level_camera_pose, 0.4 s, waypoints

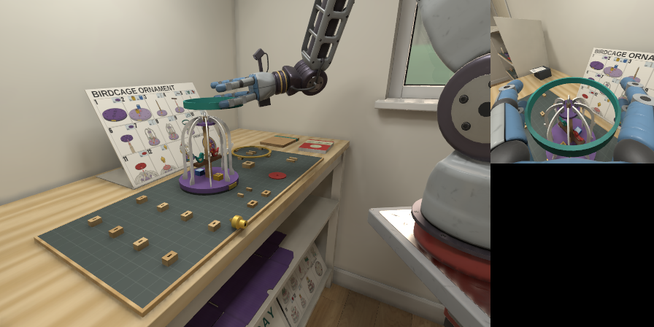R -72 56 716, -97 14 -19, -19 0 98, 126, tips 19 -81 142, 18 80 143, -18 81 142, -18 -81 142. Base. Camera 1105, -1 33 95, 100 2 0
R482514429403514481481500598126t500500500i500500500m500500500r500500500 B500500500

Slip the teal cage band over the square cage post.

R476531425403514481481500598126m500493503r500506503
